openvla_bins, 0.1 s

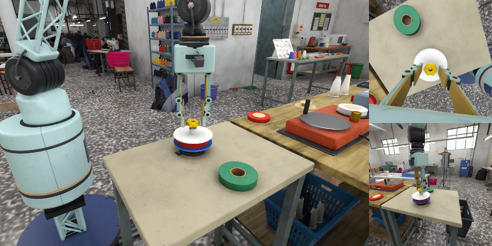R 30 -14 729, 0 91 40, -100 1 -1, 58. Camera 402, 0 -92 -40

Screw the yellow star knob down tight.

128 128 128 128 105 118 84
